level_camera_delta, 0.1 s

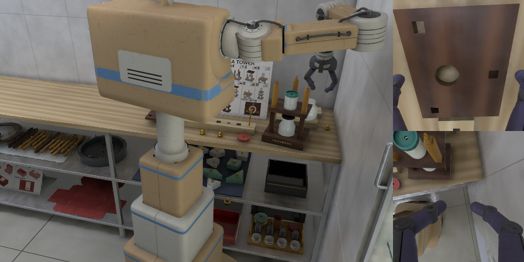R 464 500 1210, 17 94 30, 88 -1 -47, 33, tips 0 -25 146, 0 24 147. L -162 789 1591, 0 100 0, 25 0 97, 126, tips 0 85 139, 0 -83 141. Base. Camera 838, 0 49 87, 100 0 0

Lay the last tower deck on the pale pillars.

R500500500500500500501t500499500i500500500 L500508500501500500500t500500500i500498500 B500500500
